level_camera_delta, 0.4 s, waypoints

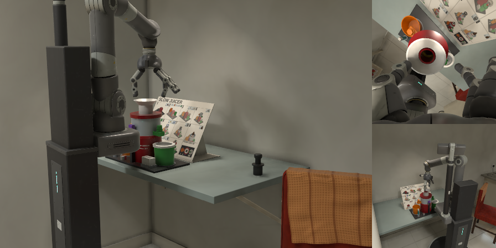R -168 250 2247, -1 100 0, 99 1 -14, 108, tips 0 -68 176, 30 125 157, 0 63 178, -30 125 157. Base. Camera 1317, 0 17 98, 100 1 0

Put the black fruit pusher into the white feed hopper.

R565497467500500499473t500511500i500499500m500482500r500500500 B501500500
